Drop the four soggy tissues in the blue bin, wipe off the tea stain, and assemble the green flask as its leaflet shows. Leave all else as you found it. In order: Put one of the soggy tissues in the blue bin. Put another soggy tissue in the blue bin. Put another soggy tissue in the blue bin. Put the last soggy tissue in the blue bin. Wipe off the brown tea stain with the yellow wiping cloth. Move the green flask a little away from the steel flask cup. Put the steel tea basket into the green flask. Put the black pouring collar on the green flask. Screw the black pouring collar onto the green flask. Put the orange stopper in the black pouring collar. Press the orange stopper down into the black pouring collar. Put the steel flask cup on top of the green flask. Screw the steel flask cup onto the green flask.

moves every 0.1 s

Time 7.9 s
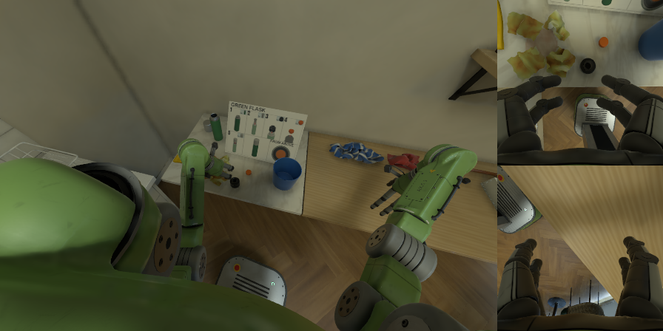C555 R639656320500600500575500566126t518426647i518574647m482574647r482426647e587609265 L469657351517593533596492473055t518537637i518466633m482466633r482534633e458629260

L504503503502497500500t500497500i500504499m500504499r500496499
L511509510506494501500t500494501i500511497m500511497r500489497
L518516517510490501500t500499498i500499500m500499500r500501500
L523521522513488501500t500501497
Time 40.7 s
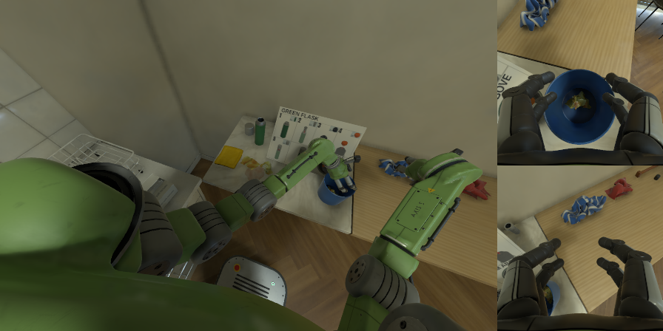C555 R651627330556571543560500420056t518464647i518536646m482535646r482465646e568610248 L609660343570571491487500401076t518546646i518454646m482453647r482546647e504615300

L499498500
hold
hold
hold
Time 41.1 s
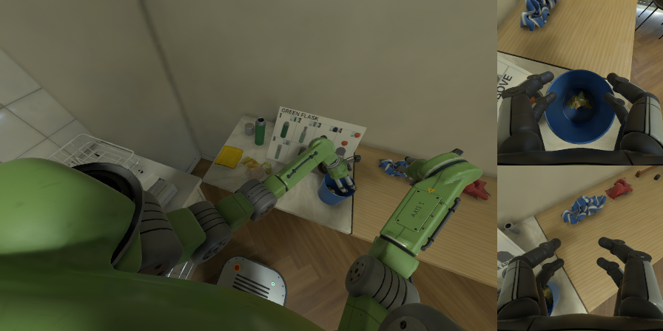C555 R651627330556571543560500420056t518464647i518536646m482535646r482465646e568610248 L609660343570571491487500401079t518548646i518452646m482453647r482548647e505615300

hold
hold
L498498499
hold
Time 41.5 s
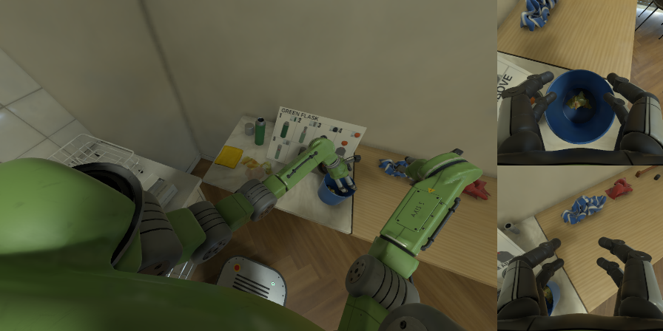C555 R651627330556571543560500420056t518464647i518536646m482535646r482465646e568610248 L609659343570571491487500401080t518548646i518452646m482453647r482548647e505615300

L498498499
L498499499
hold
hold
